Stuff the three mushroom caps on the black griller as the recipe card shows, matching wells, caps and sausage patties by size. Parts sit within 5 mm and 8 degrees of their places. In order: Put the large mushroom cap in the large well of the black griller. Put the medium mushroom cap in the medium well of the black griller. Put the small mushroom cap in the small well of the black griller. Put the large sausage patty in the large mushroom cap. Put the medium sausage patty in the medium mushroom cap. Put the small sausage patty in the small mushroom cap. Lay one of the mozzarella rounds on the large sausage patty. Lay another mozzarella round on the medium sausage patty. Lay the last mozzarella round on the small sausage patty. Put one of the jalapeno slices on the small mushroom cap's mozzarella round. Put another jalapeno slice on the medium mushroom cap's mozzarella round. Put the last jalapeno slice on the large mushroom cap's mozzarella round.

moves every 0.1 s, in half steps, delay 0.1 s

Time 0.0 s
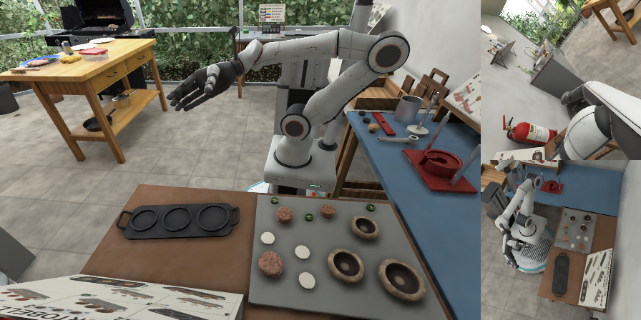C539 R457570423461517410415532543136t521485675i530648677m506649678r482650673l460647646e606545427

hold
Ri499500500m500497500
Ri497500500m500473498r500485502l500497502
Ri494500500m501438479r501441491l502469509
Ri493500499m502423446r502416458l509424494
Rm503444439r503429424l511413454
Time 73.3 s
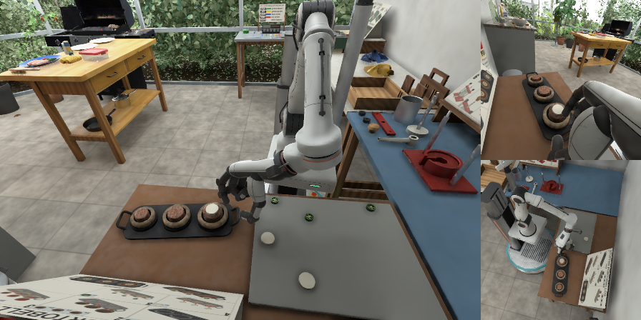C539 R497623343469590469429500570026t523533654i524600657m509562605r486557594l470555584e553525437

R576532462499478498500
R560542471499482498500
R540548483499488498500
R521546492498490497500
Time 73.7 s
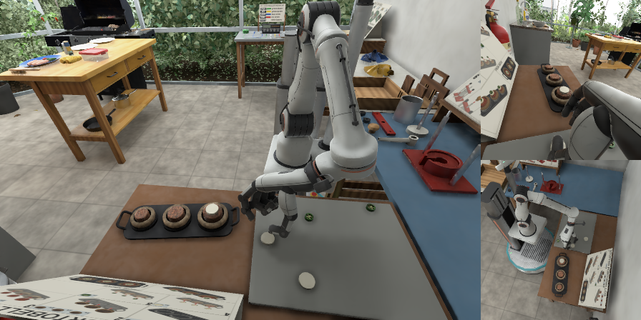C539 R512630335473590465419499559026t523533654i524600657m509562605r486557594l470555584e555526432

R508536497
R501520502500496497500
hold
hold
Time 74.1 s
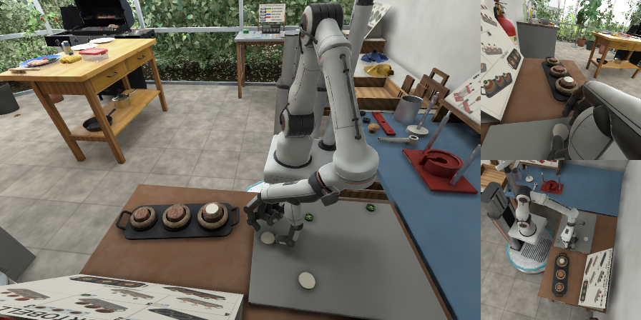C539 R514637334475590464417500556026t523533654i524600657m509562605r486557594l470555584e555527430

hold
R500512503
R500522503t500505500i500497500
R498522501t501507500i501495500
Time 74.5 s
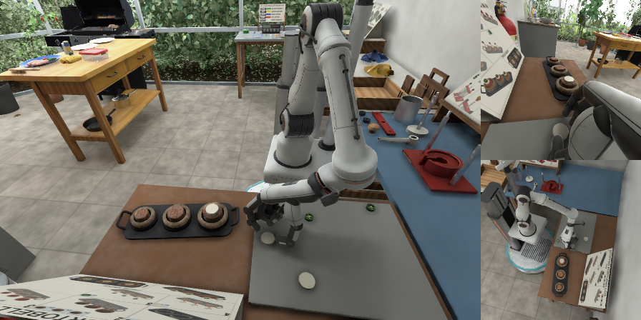C539 R514639335476590464417500556026t523533654i524600657m509562605r486557594l470555584e555527429

R498514501i501495500
Ri501495500
Ri500495500
Rt499496500i500495500
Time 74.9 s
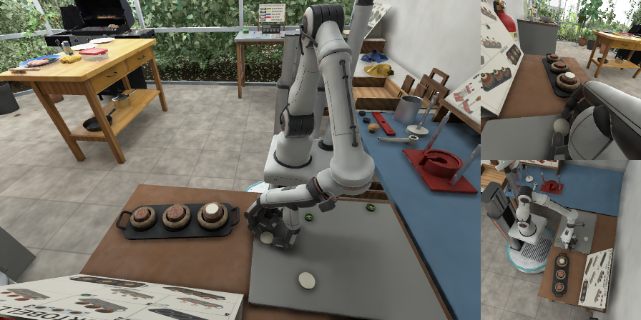C539 R514641335476590464417500556017t524540655i525594657m509562605r486557594l470555584e555527428

Rt500499499i500499499r500500499
Rt500502499i500499498m500500496r500500496l501501497
Rl501501496
R498496501t500505499i500496499m500500495r500500496
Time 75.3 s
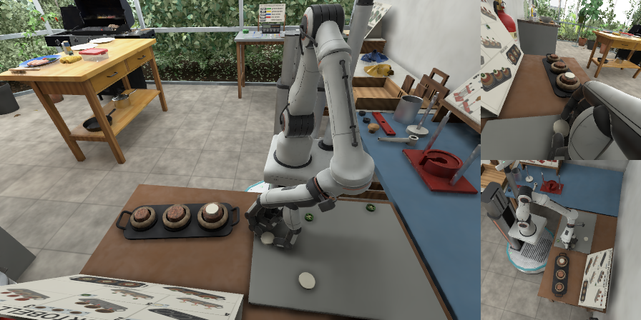C539 R514641335476590464417500556017t524538654i525592656m509562603r486557591l470556583e555527428

R498490501m500500495r500500496l500501497
R498482501t500502500r500500496l500500497
R498466501500502500500m500500496r500501496l500501497
R492452503500506500500l500501498
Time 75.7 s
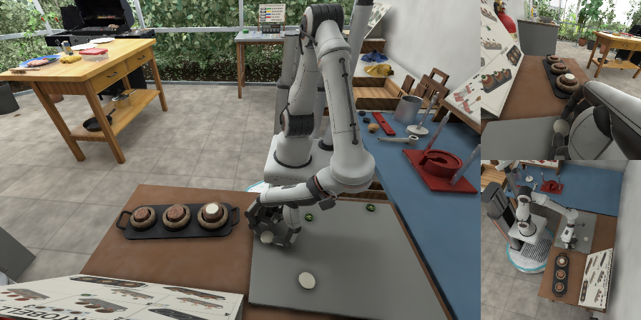C539 R514638335476590464417500556017t524539655i524591656m509562597r486557587l470557578e555527430

R474442509500510500500t500503499m500501498r499502498
R453440514498512501500t500504499m500501498r499502498l500500499
R430450519498516501500i501496499m500501497r499501498l500500498
R412462525500520500500t501505498m500501496r500501497l500501497
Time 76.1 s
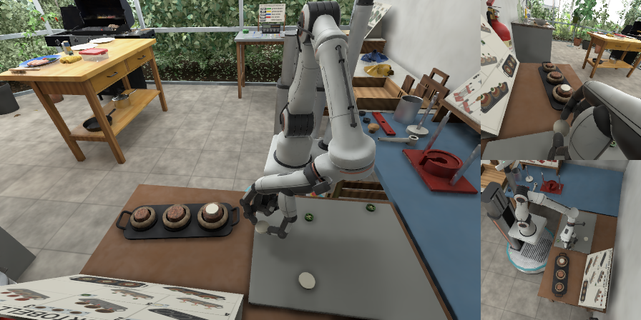C539 R507626337473590465422501562017t524539655i524591656m509563594r486559584l469558576e554526435

R404480528500522500500r500501497
R398490530501524502500m500500498l501501498
R396498531500524503500t500506498i500495498r500501498
R398502530500524503500i501494497m500500499l500500499
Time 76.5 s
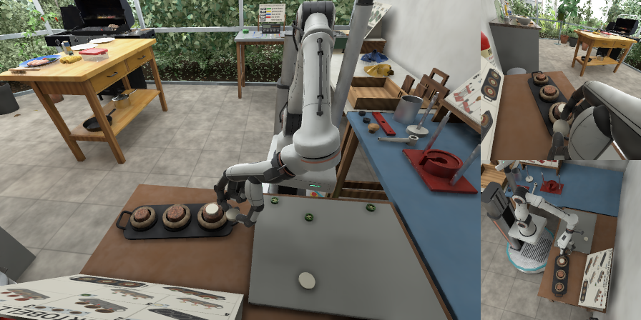C539 R485622343469590470433501574017t524539655i525591657m509564591r486560581l469559573e550526433

R398504530500524503500
R401506527501522502500m500501499r499501499l500500499
R402510529502520503500
R408514527501518504500
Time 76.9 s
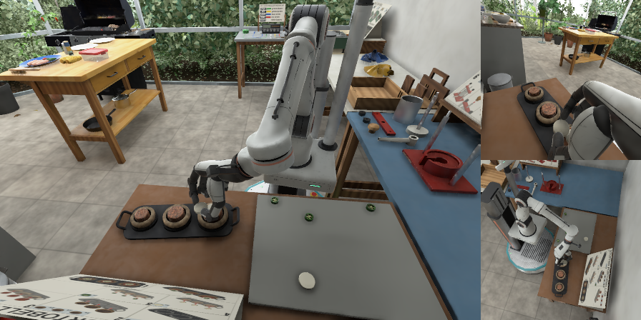C539 R463623349465590476446501584017t524539655i525591656m509564590r486561580l469559572e544528426

R425520522500514503500
R445522516500510503500
R467524509500506503500
R486522505500504503500
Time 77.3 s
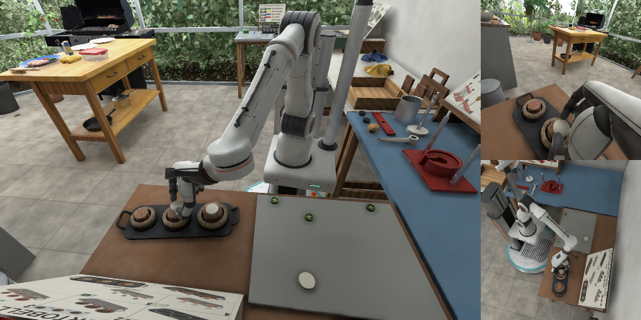C539 R447627353462590479454501589017t524539655i525591656m509564589r485561579l468559572e538531421

R496512505
R500504503i500495498
Rt500504499i500497499m500499500
Rt500503499i500498499m500499502r500499502l501499502
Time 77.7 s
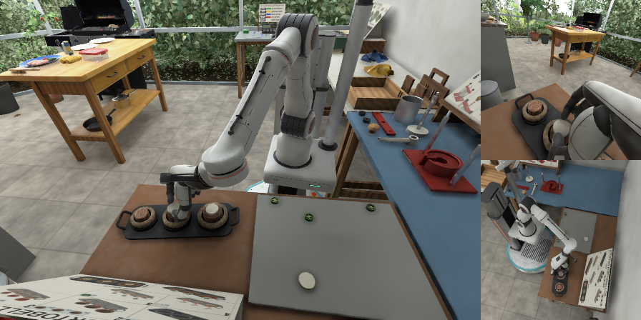C539 R446630354461590480455501589017t524539655i525591656m509564589r485561579l468559572e537531420

R501500502t500502499
R501510502502500499500t500501500i500499500m500501500r500500501l500500501
R501518502t500499500i500501500r500501498l500501499
R501514502t500498500
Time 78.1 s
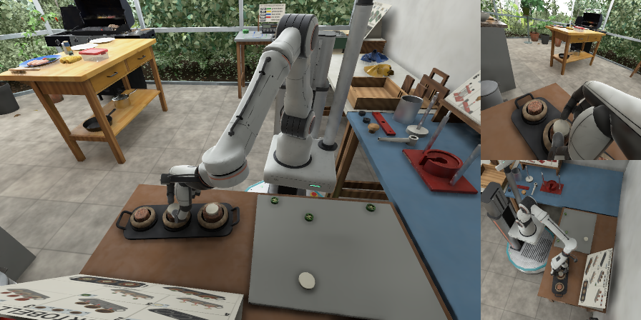C539 R446631354461590481455500589018t524539655i524591657m509564590r485560581l468559574e537532419

R501506502t500497500i500502500m500500499
Rt500497500i500503500
Ri500504500
hold
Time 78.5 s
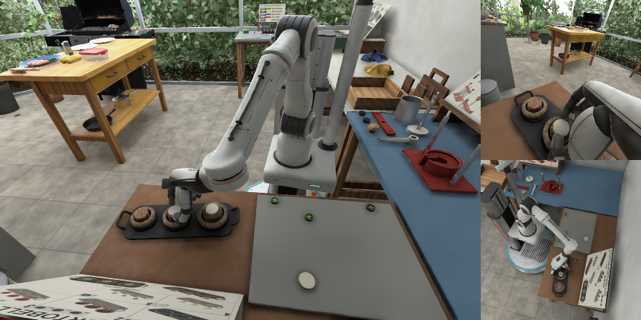C539 R446633354461590480455500589022t524536655i524594657m509564589r486561580l468559573e536532419

Ri499502500m500498507r500499502l501498505
Ri499502500m500497510r500497509l500499505
R501492502t499498500i499504500m500497511r500498506l501498505
R501482502m500500508r500499504l502497505
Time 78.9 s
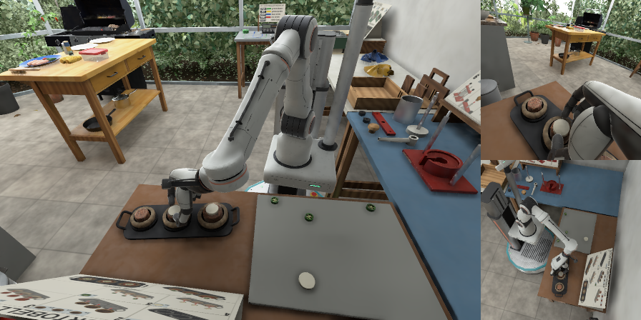C539 R446633354461590481455500589023t524535655i524597657m509562597r486558585l468558577e537532419

R504468499501498502500i500502500m500501506r500498505l502497505
R513458493501496502500l501499506
R534456483500492500500r500498504l501500503
R558460470500488500500r500500503l500501502
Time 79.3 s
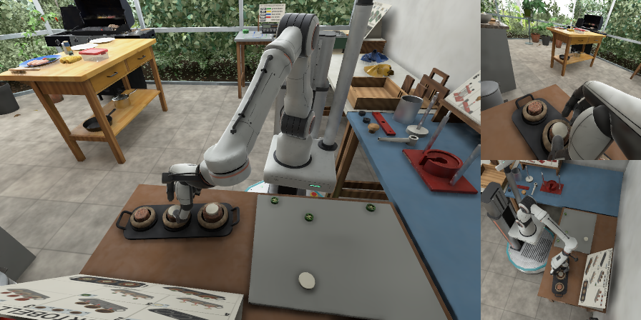C539 R448626353461590480453499588027t523533655i524600657m509562605r486556591l470555583e540530422

R575470463500486500500m500500501r500501502
R584482456500484500500r500501502
R588492454498482501500
R589496453497480500500
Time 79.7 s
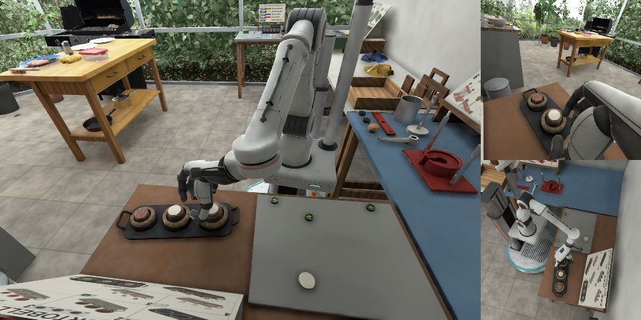C539 R466620344463590476443499582027t523533655i524600657m509562605r486557594l470556585e546528425

R589498453499478498500
R588500454499478498500
R589500453499476498500
R589500453499476498500
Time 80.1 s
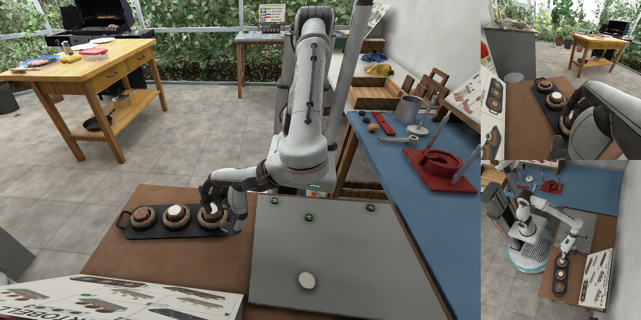C539 R486620333467589470431499572027t523533655i524600657m509562606r486557594l470556585e550528426

R589500453499476498500
R588500454499478498500
R588504454499478498500
R589508453499476498500
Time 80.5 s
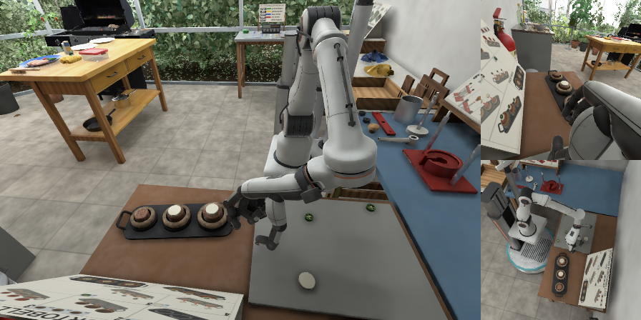C539 R506620322472589465420499560027t523533655i524600657m509562606r486557594l470556585e554528424

R586514452499478498500
R585520453498480497500
R578532458498482497500
R567540463499484498500
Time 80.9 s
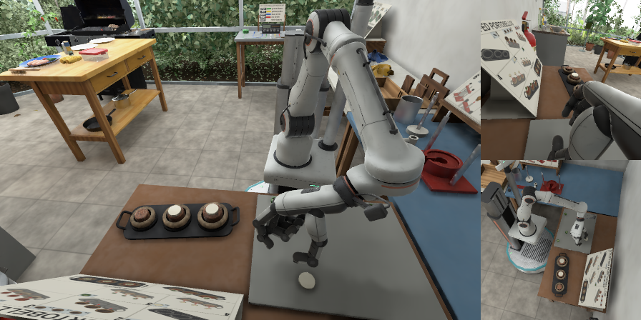C539 R525624312478589460412499547027t523533655i524600657m509562606r486557594l470556585e559530419

R548548475499486498500
R528548484499490498500
R511540495499492498500
R503528500
